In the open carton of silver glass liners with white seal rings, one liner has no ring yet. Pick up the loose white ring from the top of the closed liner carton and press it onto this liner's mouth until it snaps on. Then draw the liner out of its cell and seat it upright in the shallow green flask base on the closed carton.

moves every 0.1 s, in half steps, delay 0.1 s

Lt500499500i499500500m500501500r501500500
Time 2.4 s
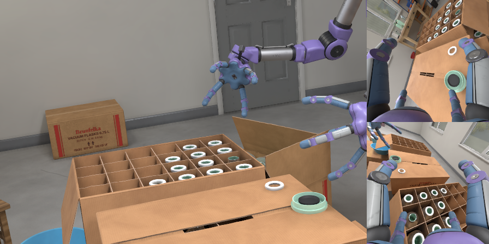C515 R532611740473534410416538539195t500390679i609500679m500609679r391500679 L585619606418535545553517583195t500610679i610500679m500390679r390500679

L492508510501500498500t500488500i488500500m500512500r512500500
L483520523500498494500i488500500m500512500r512500500
L474528535500498483500t500489500i489500500m500511500r511500500
L469532542500496472500t500494500i489500500m500511500r511500500
L469532542500494466500t500495500i489500500m500511500r511500500
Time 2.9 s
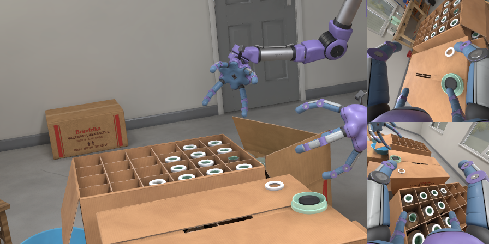C515 R532611740473534410416538539195t500390679i609500679m500609679r391500679 L581624612421542544553512584174t500597679i597500679m500403679r403500679

L472528534501494464500t500495500i489500500m500511500r511500500
L476524529501494464500t500494500i489500500m500511500r511500500
L477522527499494463500t500493500i489500500m500511500r511500500
L477520527499494463500t500492500i489500500m500511500r511500500
L477522526501492464500t500491500i489500500m500511500r511500500
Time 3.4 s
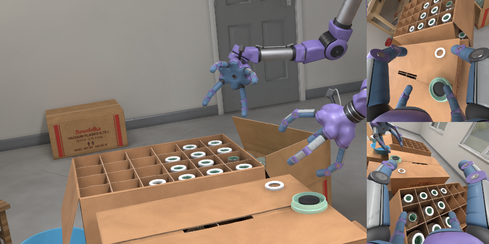C515 R532611740473534410416538539195t500390679i609500679m500609679r391500679 L574632621436565541550495587148t500588679i580500679m500420679r420500679

L477522526501492464500t500491500i488500500m500512500r512500500
L477522527499494463500t500491500i488500500m500512500r512500500
L476524529500494461500t500491500i488500500m500512500r512500500
L475526531502494462500t500491500i488500500m500512500r512500500
L473532532501494464500t500489500i488500500m500512500r512500500
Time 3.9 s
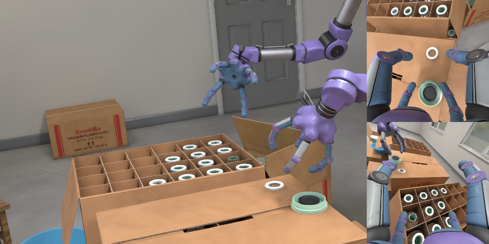C515 R532611740473534410416538539195t500390679i609500679m500609679r391500679 L568639628459583538539479589117t500574679i563500679m500437679r437500679

L469542535498494465500t500488500i488500500m500512500r512500500
L467552541498496471500t500488500i487500500m500513500r513500500
L469562542500498483500t500488500i487500500m500513500r513500500
L476560534499498491500t500487500i487500500m500513500r513500500
L486548520t500487500i494500500m500506500r506500500
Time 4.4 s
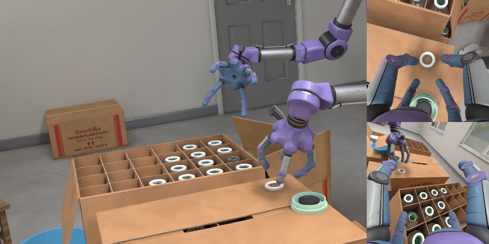C515 R532611740473534410416538539195t500390679i609500679m500609679r391500679 L561653638479590537530469590081t500556679i545500679m500455679r455500679

L492528510t500487500i495500500m500505500r505500500
L499512504499500502500t500494499i498500499m500502499r502500499
Lt500489496i480500493m500519493r519500493
Lt500495500i499500500m500501500r502500500
Lt500485495i480500492m500520492r520500492
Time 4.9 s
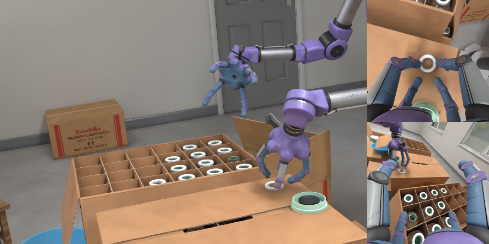C515 R532611740473534410416538539195t500390679i609500679m500609679r391500679 L560658640479591537529470591051t500539677i531500676m500468676r468500676

Lt500500502i508500503m500492503r492500503
Li507500502
hold
hold
L499502502
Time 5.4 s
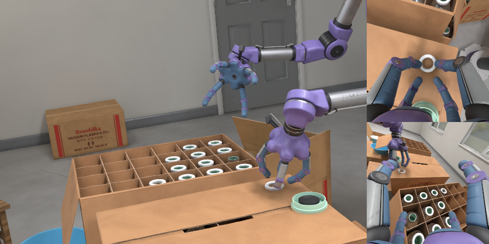C515 R532611740473534410416538539195t500390679i609500679m500609679r391500679 L560658640479591537529470591054t500537679i536500678m500464678r464500678

L497506503
L493508506
L493508506
L495508507
L496508505
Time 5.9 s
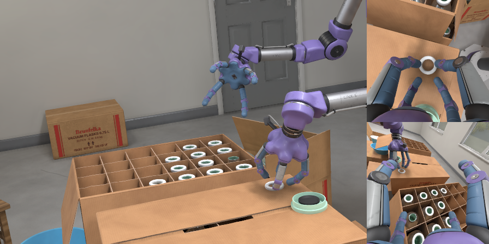C515 R532611740473534410416538539195t500390679i609500679m500609679r391500679 L559660641479591537529470591055t500537679i537500678m500463679r463500679

L496510505
L497510503
L497510501
L500510500
L500510500
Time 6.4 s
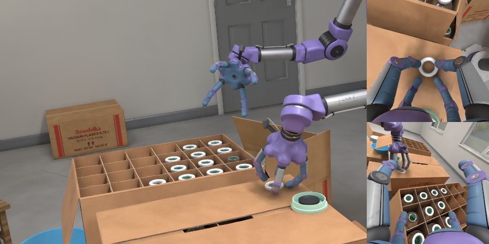C515 R532611740473534410416538539195t500390679i609500679m500609679r391500679 L558662642479591537529470591055t500537679i537500678m500463679r463500679

L500510500
L500500500
hold
hold
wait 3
Rt500506500i494500500m500494500r506500500 L493500512
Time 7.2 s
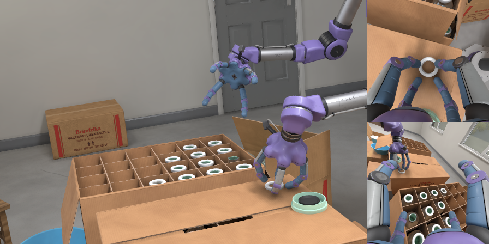C515 R532611740473534410416538539195t500390679i609500679m500609679r391500679 L558663642479591537529470591055t500537679i537500678m500463679r463500679

Rt500512500i488500500m500488500r512500500 L486498527
L479498537
R501502496t500509500i489500500m500489500r511500500 L479500539
R503508480t500506500i489500500m500489500r511500500 L477500543
R509518460503498499500t500505500i489500500m500489500r511500500 L476498540
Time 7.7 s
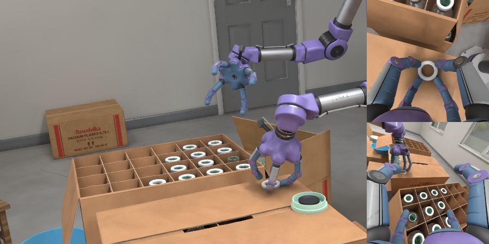C515 R532611740473534410416538539174t500403679i597500679m500597679r403500679 L554663649479591537529470591055t500537679i537500678m500463679r463500679

R511528438507494494500t500505500i489500500m500489500r511500500 L481500533
R515536420511492489500t500507500i489500500m500489500r511500500 L487498523
R515540409514488486500t500508500i489500500m500489500r511500500 L498484506
R516542408517484483500t500508500i489500500m500489500r511500500 L506466485
R516538408520482480500t500509500i489500500m500489500r511500500 L516448463504498501500
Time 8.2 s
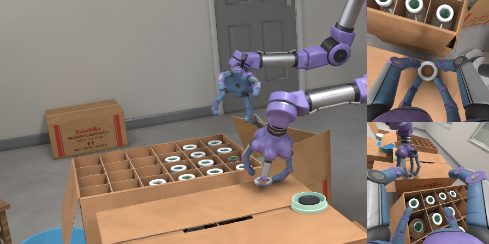C515 R535620723481541411417541537147t500413679i580500679m500580679r420500679 L550661656479591537529470591055t500537679i537500678m500463679r463500679

R516538408523480479500t500509500i488500500m500488500r512500500 L524438449507494505500
R516540408523480479500t500509500i488500500m500488500r512500500 L530442439514488509500
R515542405522482481500t500509500i488500500m500488500r512500500 L531452435520484514500
R517542404520484482500t500509500i495500500m500495500r505500500 L533460436523482517500
R517540406516486485500t500511500i495500500m500495500r505500500 L531464441523480517500
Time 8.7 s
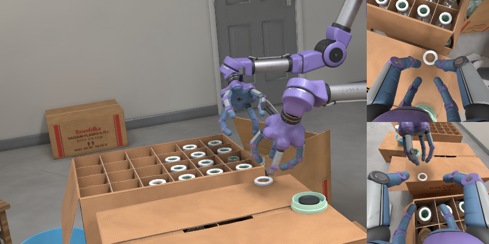C515 R541632698506559419419550531117t500426679i563500679m500563679r437500679 L556647643470586542524465590055t500537679i537500678m500463679r463500679

R517542406510492491500t500512500m500497500 L528468442523478517500
R519544406506496496500t500504499i492500498m500492498r508500498 L529468440523480519500
R520546407t500517496i472500492m500472492r528500492 L531464435523482519500
R518544408t500507498i491500498m500491498r509500498 L531464435520484516500
R518544415t500520496i479500494m500479494r521500494 L525470445514490509500
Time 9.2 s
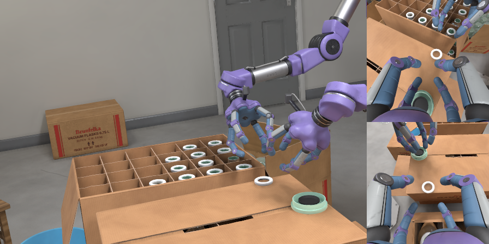C515 R546644672518564425421555529091t500440678i552500677m500552677r448500677 L563637627448570549515450585055t500537679i537500678m500463679r463500679

R514542424t500495502i516500504m500516504r484500504 L519478460507494505500
R508534445 L508488479
R505524465
R502514484
L500500500
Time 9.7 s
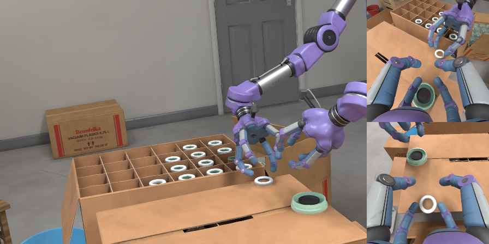C515 R550653655517564425421555529091t500444679i555500678m500555678r445500678 L567632619442564551512446583055t500537679i537500678m500463679r463500679

Rt500499500
hold
hold
hold
R500504500500502500500
R500508500500504500500
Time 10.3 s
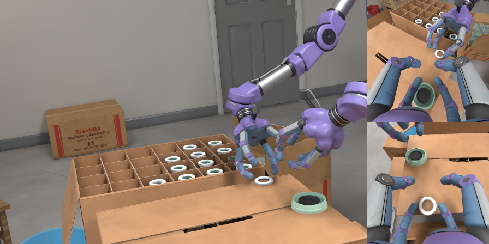C515 R550654654517564425421554529095t500442679i557500679m500557679r442500679 L567631619442564551513446583055t500537679i537500678m500463679r463500679

R501510498500504500500
R499510497500506500500
R499510497500506500500
R500512500500504500500
R498510499
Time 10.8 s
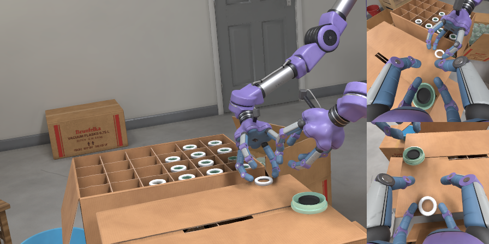C515 R550656654513564425423555533095t500442679i558500679m500557679r442500679 L567632619442564551513446583055t500537679i537500678m500463679r463500679

R500510500
R500510500
R499512502
R500500500
hold
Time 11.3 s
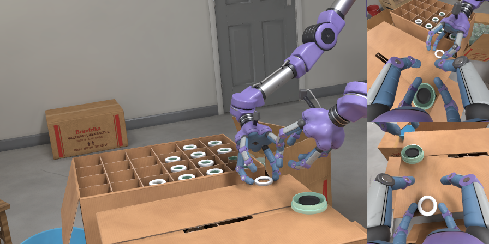C515 R550659654513564424423555533094t500442679i558500679m501556678r443499679 L567631619442564551513446583055t500537679i537500678m500463679r463500679

hold
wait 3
Rt500502500i498500500m500498500r502500500
Rt500512500i488500500m500488500r512500500
R500502500
Rt500511500i489500500m500489500r511500500
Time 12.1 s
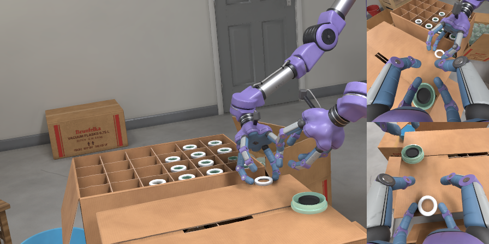C515 R550659653513564424423554533090t500445679i555500679m500555679r445500679 L567632619442564551513446583055t500537679i537500678m500463679r463500679

Rt500502499i496500499m499495499r505501499
Rt500502499i496500499m499494498r506501498
Ri497500499
Rt500502500m498495499
hold
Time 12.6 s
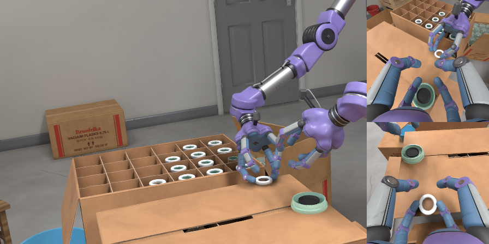C515 R550659653513564424423554533071t500455678i544500678m502546678r454498678 L567632619442564551513446583055t500537679i537500678m500463679r463500679

hold
Rr503502500
hold
hold
hold
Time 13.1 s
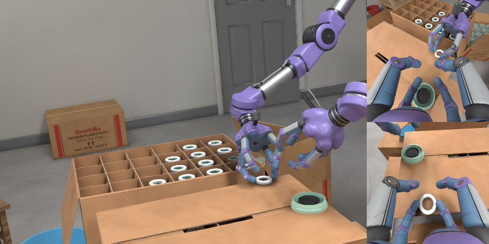C515 R550659653513564424423554533068t500456678i543500678m502544678r455498678 L567632619442564551513446583055t500537679i537500678m500463679r463500679

Rr503502499
hold
R500502500
R499494504
R495480507
R494466517
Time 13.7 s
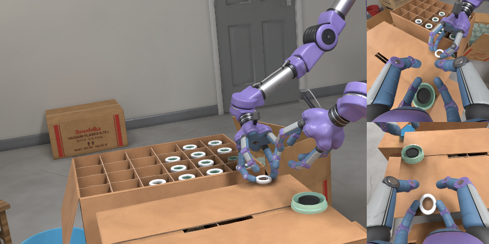C515 R549658654513564424423554533068t500456678i543500678m502544678r455498678 L567632619442564551513446583055t500537679i537500678m500463679r463500679

R487454529
R477460553500502500500
R466474577
R460490594500506500500
R454498598497510501500
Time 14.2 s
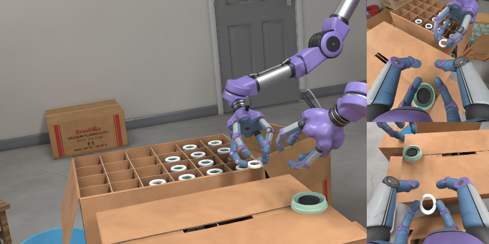C515 R543649668511565425423554535068t500456678i543500678m501544678r455498678 L567631619442564551513446583055t500537679i537500678m500463679r463500679

R459504598497514501500
R459506598498516499500
R457506597498516499500
R456506599499514502500
R457510595499510502500
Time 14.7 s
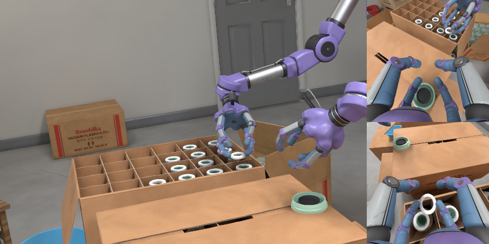C515 R531650694501563423429554544068t500456678i543500678m501544678r455498678 L567632619442564551513446583055t500537679i537500678m500463679r463500679

R460520588500506500500
R468536567
R482548542
R493546519
R495534509
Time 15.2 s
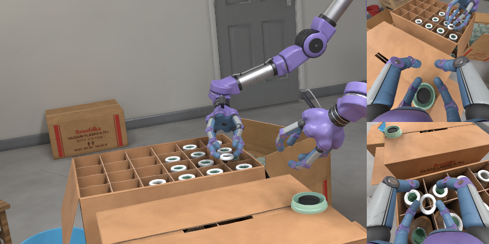C515 R523658712498563422430554546068t500456678i543500678m501544678r455498678 L567632619442564551513446583055t500537679i537500678m500463679r463500679

R499520502
R500508500
hold
hold
hold
hold
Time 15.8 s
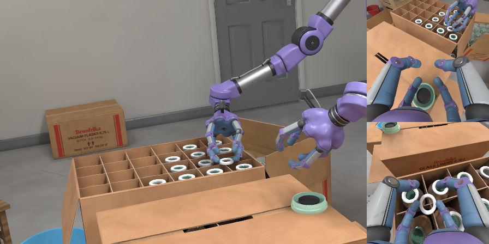C515 R523662713497564423430554547068t500456678i543500678m501544678r455498678 L567632619442564551513446583055t500537679i537500678m500463679r463500679

Rt500498500i502500500m499500500r501502500
R500498500t500493501i507500501m499505500r495502500
Rt500489501i512500501m498510501r490502501
Rt500490501i511500501m499510501r490501501
Rm499508500
Rm500504500
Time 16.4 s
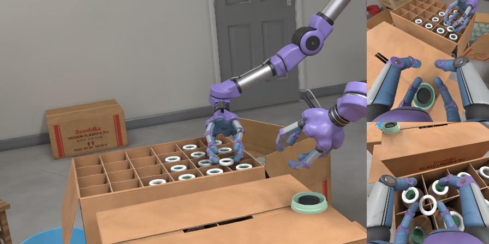C515 R523662712497564423430554547085t500447679i552500679m500552679r448500679 L567632619442564551513446583055t500537679i537500678m500463679r463500679

Rr499500500
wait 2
R500496500
R500496500506498502500
R501502498512496502500
R501506496523494502500
